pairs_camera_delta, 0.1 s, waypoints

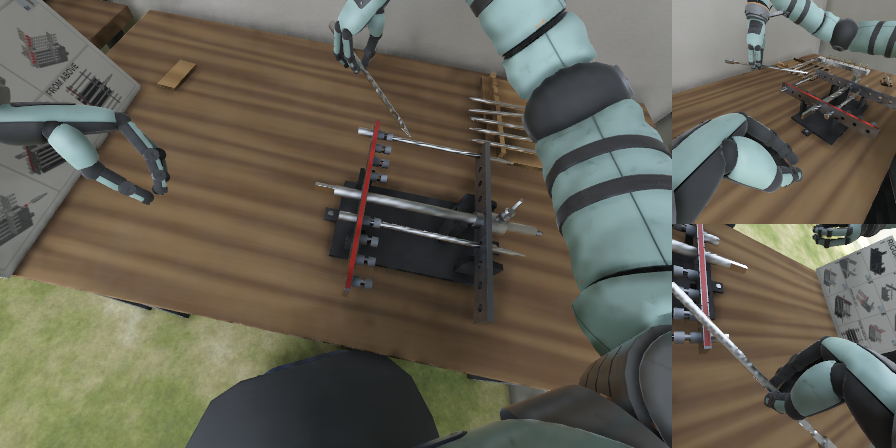R 38 -263 440, 8 29 96, -90 43 -6, 4, tips 13 30 104, 18 46 105, 4 47 105. L -198 -37 287, 46 75 47, -55 66 -51, 3, tips 13 -32 105, 18 -47 105, 3 -47 105. Base. Camera 413, 7 -45 -89

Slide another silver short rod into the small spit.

R: position x=-68 y=+18 z=-15 rotation rx=+3.6 ry=-6.0 rz=-19.3 grip=-4 thumb thumb_x=+1 thumb_y=+6 thumb_z=-2 index index_x=-1 index_y=-4 index_z=-1 middle middle_x=+0 middle_y=-2 middle_z=+0 | L: position x=+0 y=+0 z=+0 grip=+1 thumb thumb_x=+1 thumb_y=+0 thumb_z=+0 index index_x=+0 index_y=-1 index_z=+0 middle middle_x=+0 middle_y=+1 middle_z=+0 | base forward=+0 left=+0 turn_left=+0.0
